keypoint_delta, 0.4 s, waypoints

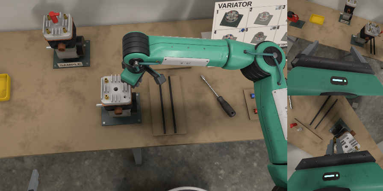R -27 836 380, -1 100 0, -51 -1 -86, 9. L -354 750 54, -16 64 76, 98 1 20, 110. Base. Camera 1113, -1 93 37, 100 1 0

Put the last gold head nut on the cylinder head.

R455486467492501493509501505 L500500500 B500500500
